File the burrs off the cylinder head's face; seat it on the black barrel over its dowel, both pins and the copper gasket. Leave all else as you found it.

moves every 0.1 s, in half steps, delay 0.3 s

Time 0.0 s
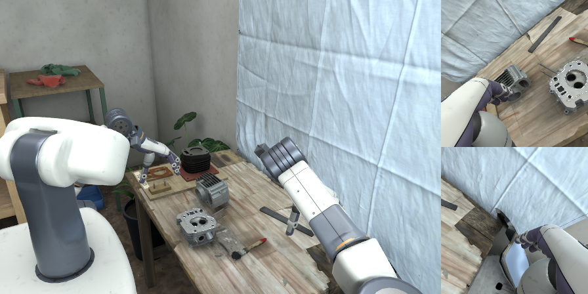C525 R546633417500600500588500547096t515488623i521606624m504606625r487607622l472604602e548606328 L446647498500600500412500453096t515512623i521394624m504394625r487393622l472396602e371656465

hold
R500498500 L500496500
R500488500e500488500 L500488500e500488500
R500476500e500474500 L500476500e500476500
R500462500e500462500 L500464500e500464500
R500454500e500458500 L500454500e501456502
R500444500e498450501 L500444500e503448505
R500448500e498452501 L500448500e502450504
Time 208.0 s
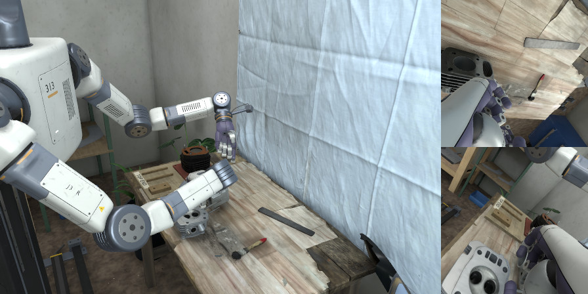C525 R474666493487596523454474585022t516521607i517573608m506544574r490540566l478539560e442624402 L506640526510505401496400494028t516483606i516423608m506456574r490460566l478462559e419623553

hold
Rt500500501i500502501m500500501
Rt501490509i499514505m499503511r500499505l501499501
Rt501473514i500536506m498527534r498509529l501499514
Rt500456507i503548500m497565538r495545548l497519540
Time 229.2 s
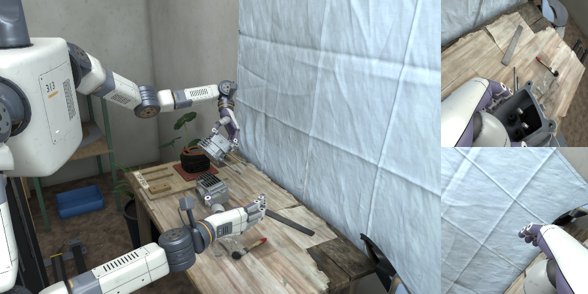C525 R503631442513500599599500487096t515477617i521617617m504618619r487618615l472614595e403635354 L493641553443546432422444528066t514487625i521404626m503408626r488411622l472408608e425607565

L484492541508528473500
L484492541507528471500
L482492542507526471500
L483492544507526471500
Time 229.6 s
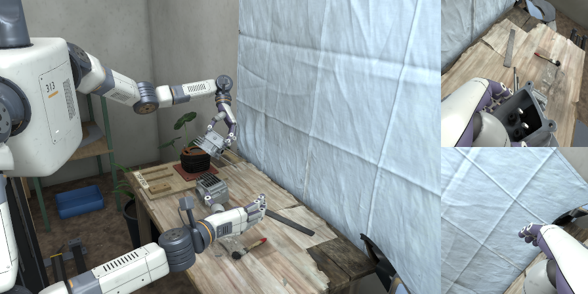C525 R503631442513500599599500487096t515477617i521617617m504618619r487618615l472614595e403635354 L490640562443561445418458540066t515487625i521404626m504408626r487411622l472408608e424604568

L480490547508526473500
L480490547508526473500
L478492551510526472500
L475492555509528470500
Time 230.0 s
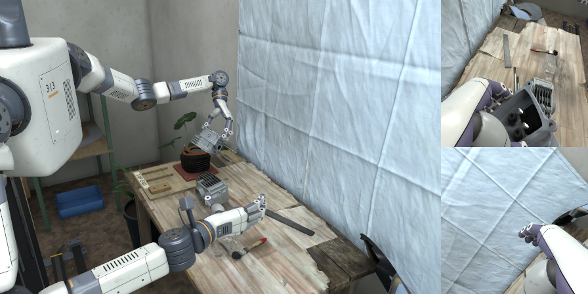C525 R503631442513500599599500487096t515477617i521617617m504618619r487618615l472614595e403635354 L487640571448575459420473553066t515487625i521404626m504408626r487411622l472408608e421602571

L474492560507528471500
L475492562508528473500
L472492566510526472500
L471490568509526470500
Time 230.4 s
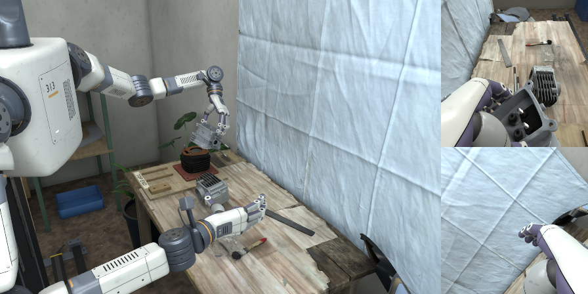C525 R503631442513500599599500487096t515477617i521617617m504618619r487618615l472614595e403635354 L483640582458587473427485566066t516487625i521404626m504408626r487411622l472409609e417599574

L469490572509526470500
L471492571508526473500
L474492560508522477500
L481494545505516484500
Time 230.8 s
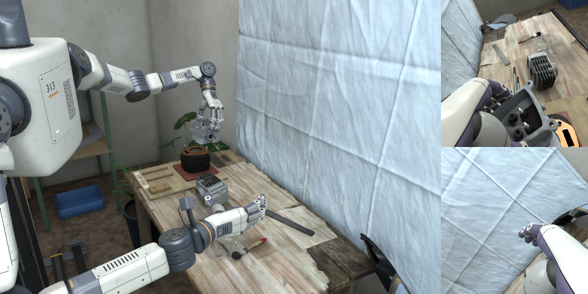C525 R503631442513500599599500487096t515477617i521617617m504618619r487618615l472614595e403635354 L478640596472595485438494579066t516487625i521404626m504408626r487412622l472409609e414596578

L490492524504508491500
L495492507503504496500
hold
Lt502445477r500508499
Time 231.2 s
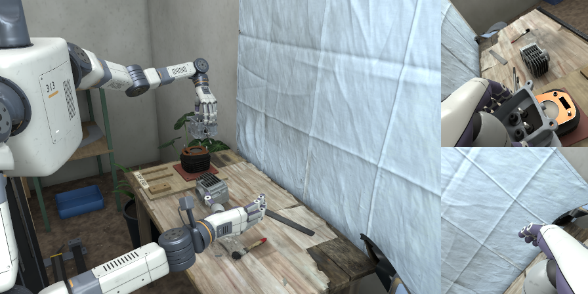C525 R503631442513500599599500487096t515477617i521617617m504618619r487618615l472614595e403635354 L474640608486599492450500587066t517487625i521404626m504409626r487412622l472410609e414591580

hold
hold
L502494499
hold
hold
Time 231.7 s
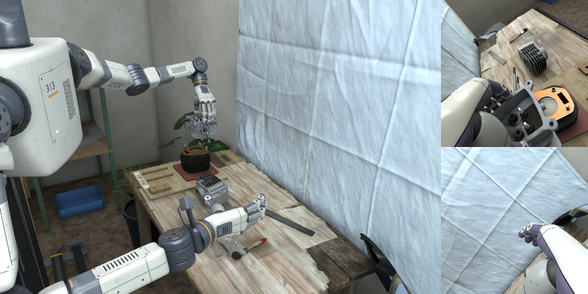C525 R503631442513500599599500487096t515477617i521617617m504618619r487618615l472614595e403635354 L473640609487599493452500588066t517487625i521404626m504409626r487412622l472410609e414591580

hold
L492496477496500502500
L482500455493500504500
L474504437492500507500
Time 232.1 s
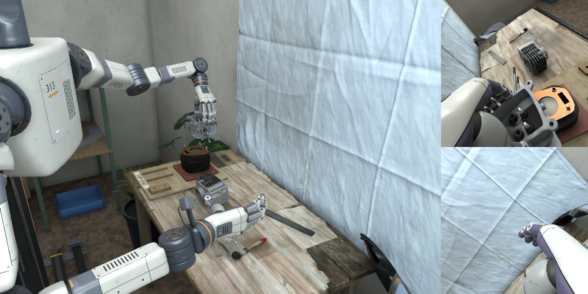C525 R503631442513500599599500487096t515477617i521617617m504618619r487618615l472614595e403635354 L473640610487599494452500588066t517487625i521404626m504409626r487412622l472410609e414591580

L471504431492500507500
L472508433490500508500t501444477i500529500r501509500l501501500e445524500
L476510445491500505500e456518499
L486514467495500503500e477514496
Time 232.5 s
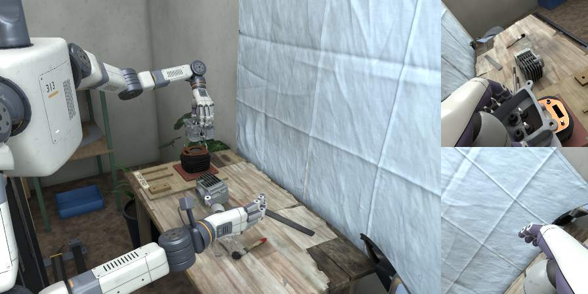C525 R503631442513500599599500487096t515477617i521617617m504618619r487618615l472614595e403635354 L471642602485598490452501588066t516488625i521404626m504409626r487412622l472410609e407595580

L494518485e493510495
L501516497e503506496
L500512500e504504498
L500504500e502502499
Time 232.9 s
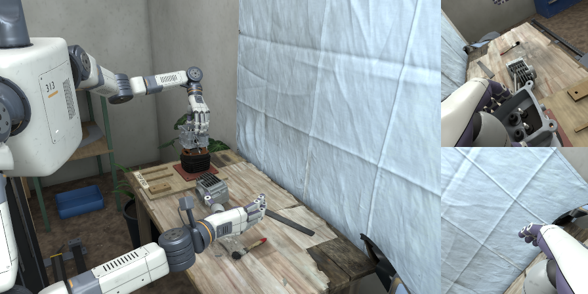C525 R503631442513500599599500487096t515477617i521617617m504618619r487618615l472614595e403635354 L466645591480597485452503588066t515488625i521405626m504409626r487412622l473410609e398600580

Le500500500
hold
hold
L501498497500498500500
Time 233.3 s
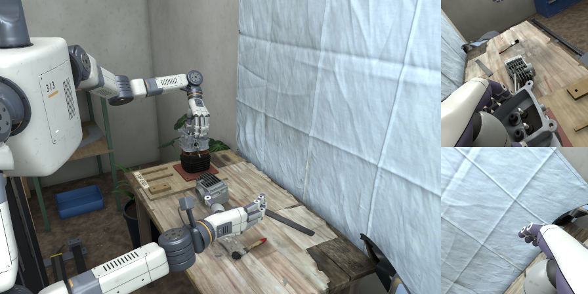C525 R503631442513500599599500487096t515477617i521617617m504618619r487618615l472614595e403634355 L466649591480597485452504588066t515488625i521405626m504409626r487412622l473410609e398601579

L501502497
L501504497500498500500
L499504498
L499502498
L499502498
